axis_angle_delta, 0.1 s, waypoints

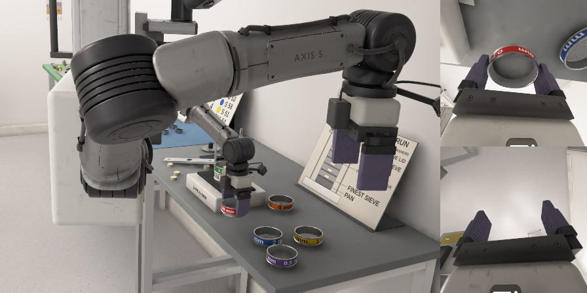R 386 -471 483, 0 0 -100, 0 -100 0, 94. L 356 345 69, 0 0 -100, 34 -94 0, 81. Base. Camera 107 -1139 721, 12 95 -30, 99 -11 5

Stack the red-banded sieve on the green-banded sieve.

right position: 0.0 0.1 0.0
left position: -0.9 1.9 2.0; rotation: 0.72 0.66 -0.22 0.1; gripper: 7.1
base: 0.0 0.0 0.0
